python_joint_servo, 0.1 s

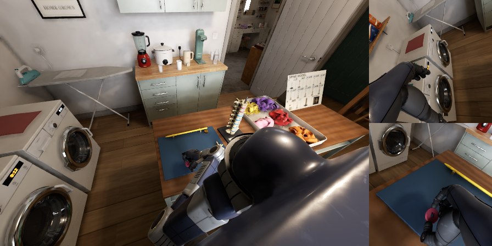R joints -63 35 134 118 16 -92 -64, 330 -272 887, 3 29 -96, 99 -12 0, 17, tips 17 25 106, 17 69 108, 6 44 67, -9 40 59, -21 40 53. L joints 66 91 -49 92 77 -97 21, 494 349 1273, 0 0 -100, -100 0 0, 96, tips 15 12 123, 21 -106 124, 4 -106 125, -13 -107 122, -28 -104 102. Torso joints 671. Base. Head -40 45. Camera 94 -52 1536, 54 -46 -70, -64 -76 0
right.servo_j([-1.103, 0.611, 2.344, 2.053, 0.280, -1.612, -1.112])
right.gripper.move(0.017)
right.move_thumb(0.017, 0.025, 0.106)
right.move_index(0.017, 0.069, 0.108)
right.move_middle(0.006, 0.044, 0.067)
right.move_ring(-0.009, 0.040, 0.059)
right.move_little(-0.021, 0.040, 0.053)
left.servo_j([1.146, 1.593, -0.854, 1.614, 1.343, -1.697, 0.375])
left.gripper.move(0.096)
left.move_thumb(0.015, 0.012, 0.123)
left.move_index(0.021, -0.106, 0.124)
left.move_middle(0.004, -0.106, 0.125)
left.move_ring(-0.013, -0.107, 0.122)
left.move_little(-0.028, -0.104, 0.102)
torso.move(0.671)
base.move(0.000, 0.000, 0.000)
head.move(-0.700, 0.779)

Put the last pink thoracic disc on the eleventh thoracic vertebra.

right.servo_j([-0.999, 0.562, 2.250, 2.125, 0.273, -1.673, -0.973])
right.gripper.move(0.002)
right.move_thumb(0.017, 0.027, 0.105)
right.move_index(0.017, 0.066, 0.106)
right.move_middle(0.006, 0.044, 0.065)
right.move_ring(-0.010, 0.041, 0.058)
right.move_little(-0.021, 0.041, 0.052)
head.move(-0.699, 0.779)
